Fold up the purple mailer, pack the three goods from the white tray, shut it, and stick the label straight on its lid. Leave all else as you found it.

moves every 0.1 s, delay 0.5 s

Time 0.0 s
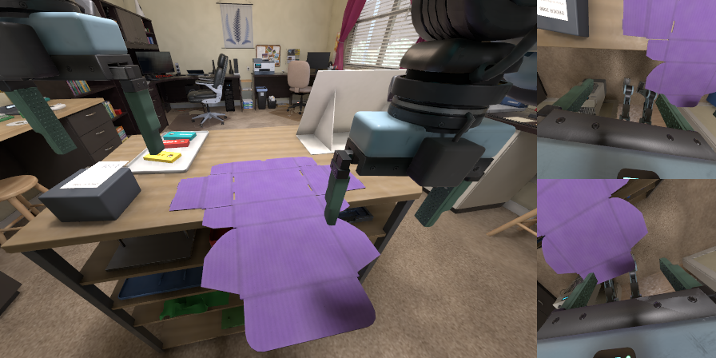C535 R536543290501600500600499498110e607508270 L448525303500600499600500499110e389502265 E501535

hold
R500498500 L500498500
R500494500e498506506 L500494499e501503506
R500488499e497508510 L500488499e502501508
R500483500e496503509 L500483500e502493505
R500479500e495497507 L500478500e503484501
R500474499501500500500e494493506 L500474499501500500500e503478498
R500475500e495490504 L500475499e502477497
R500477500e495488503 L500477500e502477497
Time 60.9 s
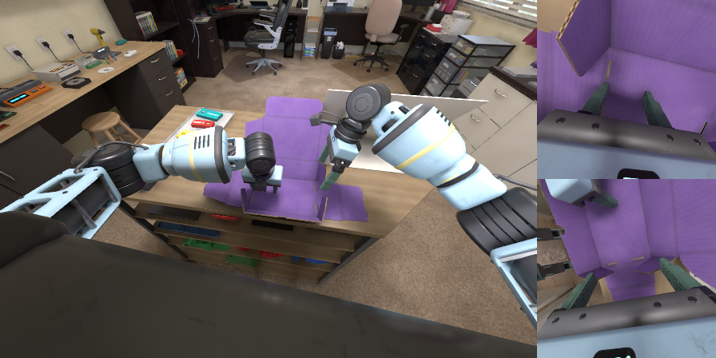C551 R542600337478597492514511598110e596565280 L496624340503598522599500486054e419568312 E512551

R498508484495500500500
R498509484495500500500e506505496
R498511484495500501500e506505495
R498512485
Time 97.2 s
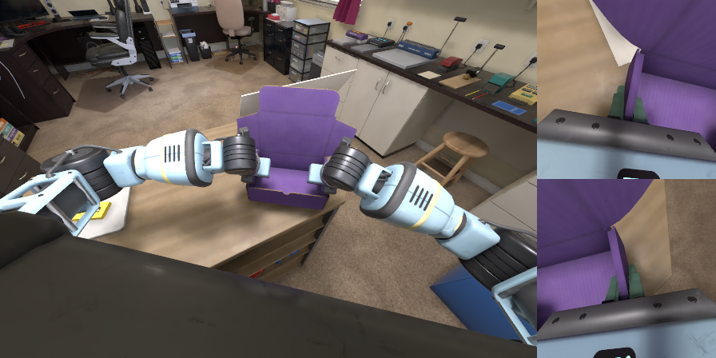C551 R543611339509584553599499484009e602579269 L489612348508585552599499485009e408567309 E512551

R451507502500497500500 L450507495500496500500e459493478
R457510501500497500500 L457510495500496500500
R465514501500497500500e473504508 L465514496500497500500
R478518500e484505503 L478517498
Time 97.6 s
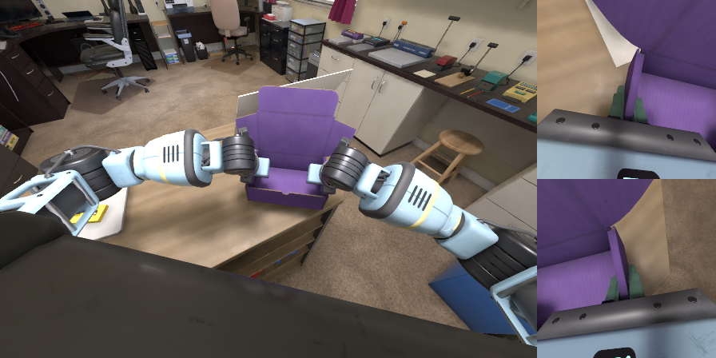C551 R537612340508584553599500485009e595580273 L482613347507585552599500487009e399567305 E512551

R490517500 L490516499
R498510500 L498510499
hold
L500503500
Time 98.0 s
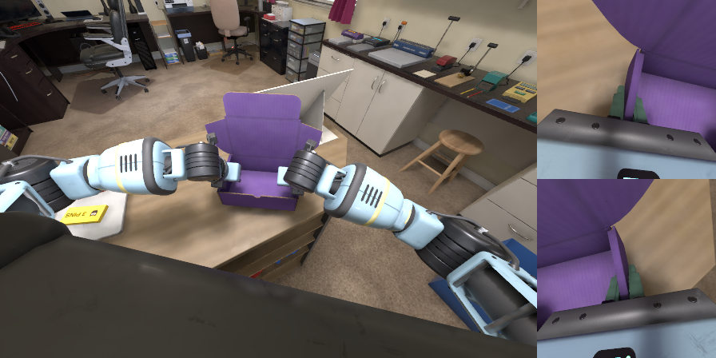C551 R518615340506584554600499490009e581583278 L463617345505585552600499491009e385565296 E512551

hold
R500502501501500500510 L501503500501499500510
R498501503502500500506 L505500502502500500508
R497499505502500500516 L508496503502500500519
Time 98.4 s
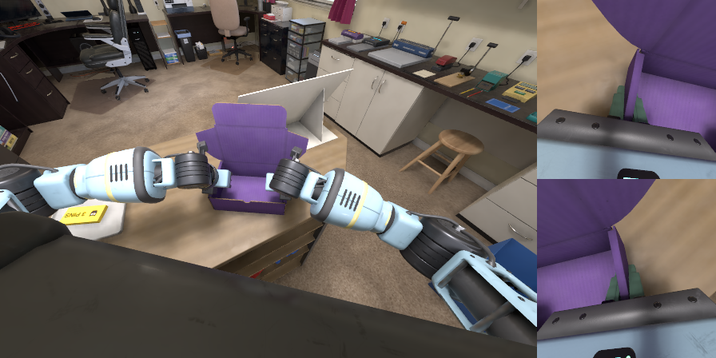C551 R514620340505585553600499492009e579584278 L459621345504585552600500492009e383566294 E512551

R497498507 L507485501499500500500
R498495507500500501505 L503472497495500501500
R500482499496500501500 L497459490489501501500e499476507
R502469491491500501500 L490453486485501502500
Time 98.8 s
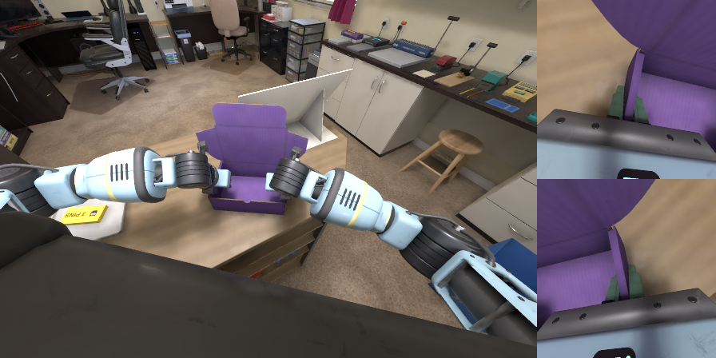C551 R514620340505585553600499492016e579584278 L459621345504586551600500493018e383566294 E512551

R502460488488500501500 L471462489485506503500
R503461488488498502500 L451479495486512504500
R509466490495492504500 L436491500488516504500
R516473492504486508500e537495490 L432494502489518504500
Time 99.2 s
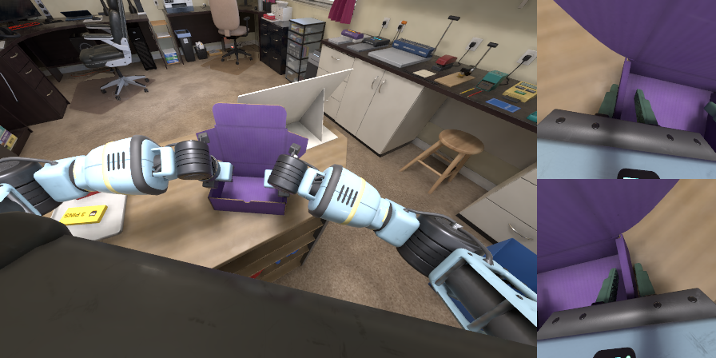C551 R513619342504585553600500492029e578583278 L461613344504588547600500492030e385564296 E512551

R523480494512479513500 L431495502490518505500
R527483496517474516500 L430495503490519505500
R526485499519473517500 L430499503489519505500
R522485503520473517505 L431500506490518504505
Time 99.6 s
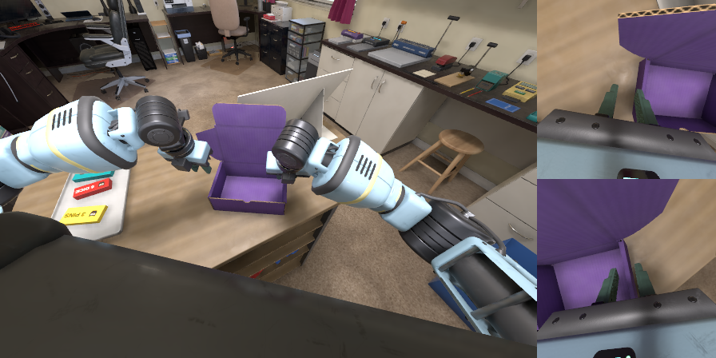C551 R515601337499592540600503497029e580575282 L443599340504597526597502476030e374552288 E512551

R516488507519474516500 L435502508492518504500
R511489509518475515500e528500472 L438504510495518504513
R508490511517477514500e520494483 L443506511497518503500
R507491513515479513500 L450508512499517501500
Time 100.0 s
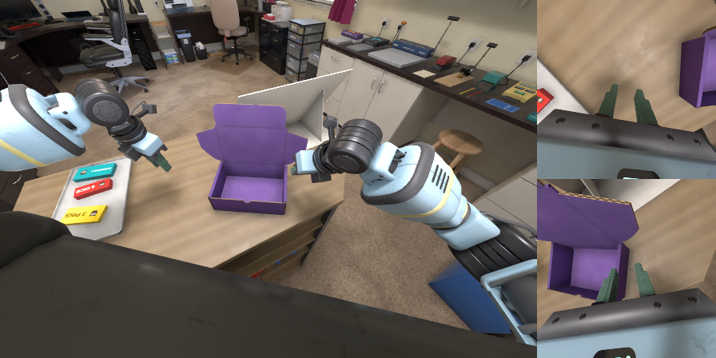C551 R525593336464578552592520534029e604579268 L412597342503600509587502451030e364547276 E512551

R507492514514480512505 L454509513500516501510
R506493514514480512500e479524503 L454510515501516501500e503499505
R506493514515480513500e464532509 L452512516501517501500
R506494513515479513500e460525516 L451512517501517501511
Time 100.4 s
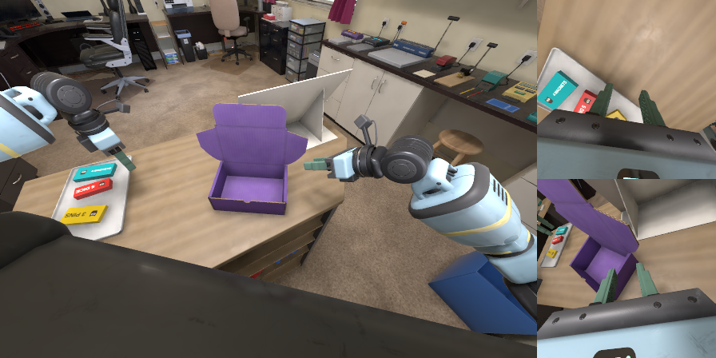C551 R530589338434556550571525566034e615581257 L389598345500600500573500432046e362546272 E512551

R506494512515480512500e466509522 L454512516500516501500
R505493511514482511500 L459510515500515501500
R505494510512485510500 L463509513501514501500
R503497506508491506500 L477506508501509501500
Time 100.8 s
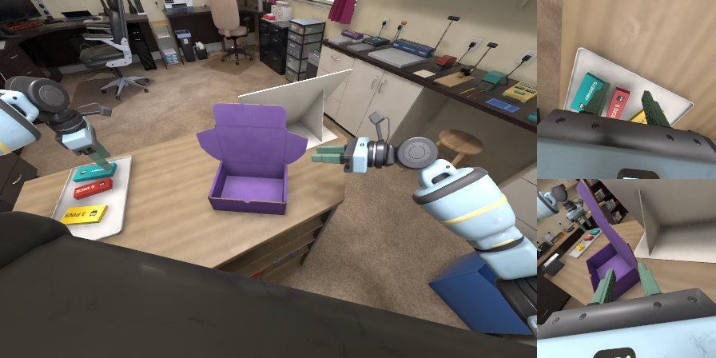C551 R533585345411530533540518590039e609588257 L365603351500600500552500415056e363546274 E512551

R500499502503496502500 L492503504
hold
hold
L500500500
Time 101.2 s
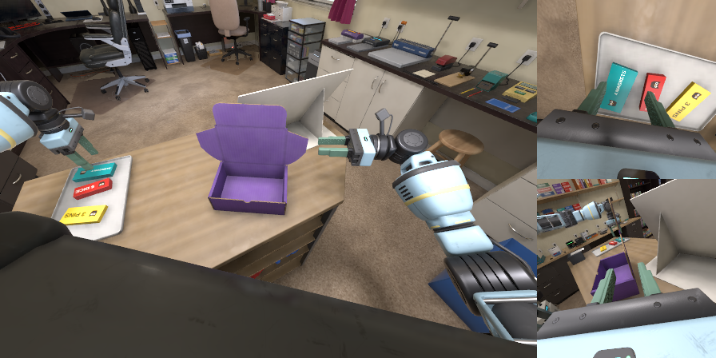C551 R535582349402511513514505599039e598589264 L349607356501600500534499406067e367548280 E512551

hold
hold
L499499498
hold
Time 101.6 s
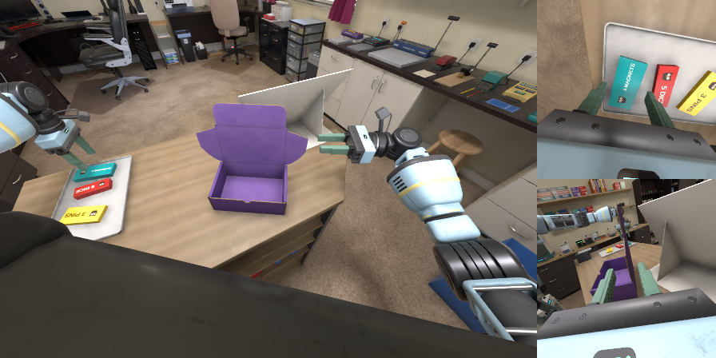C551 R536581350401507508508501600039e594587269 L345608357500600500529500404067e370549285 E512551

L500499499
hold
hold
L498516499500502500500
L497531498499505500500
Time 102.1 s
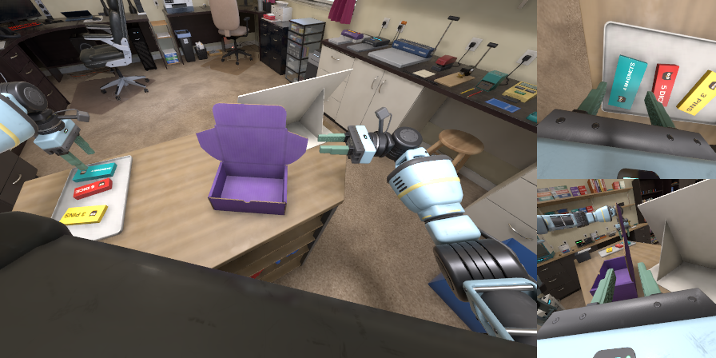C551 R536582350401507508508501600039e594587269 L344608357500600500529500404067e369549284 E512551

R500500500 L498533498
L499525499
L500517499
L500511500
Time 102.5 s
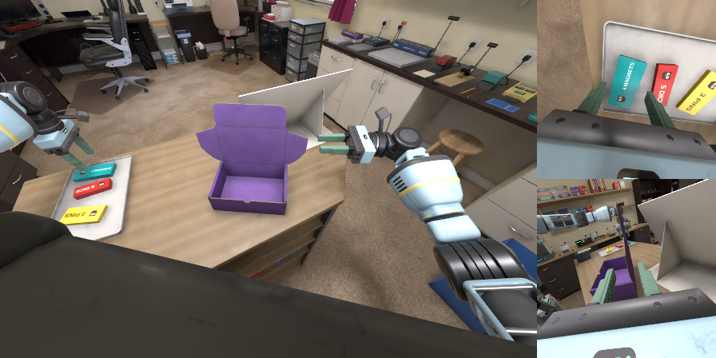C551 R536582350401507508508501600039e594587269 L344610357500600500528500404067e369550284 E512551

L500505500
hold
hold
L500500500500501500492
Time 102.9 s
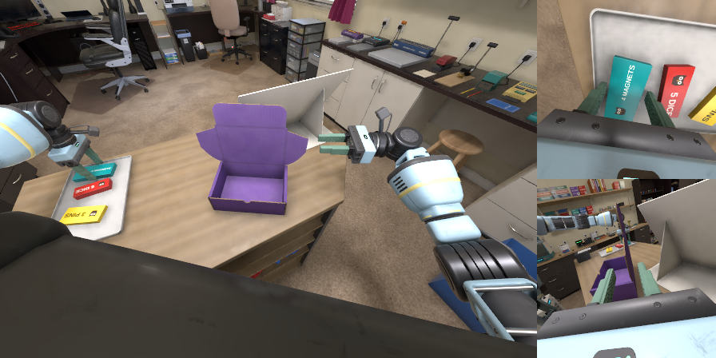C551 R536582350401507508508501600039e594587269 L344621356500600499525499403067e371553285 E512551

L500500501
hold
hold
hold
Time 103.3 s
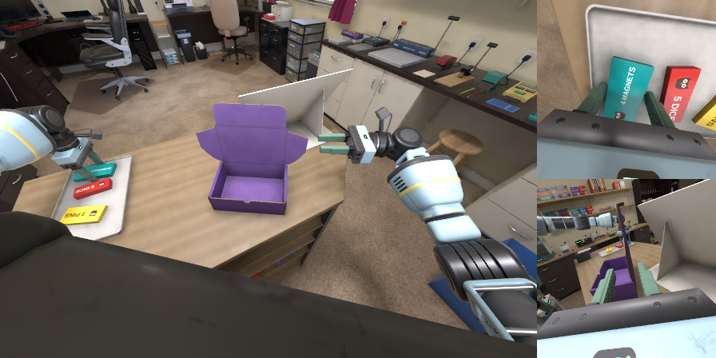C551 R536582350401507508508501600039e594587269 L344623356500600499525499403067e372555285 E512551

L500500501500500500491
hold
hold
hold
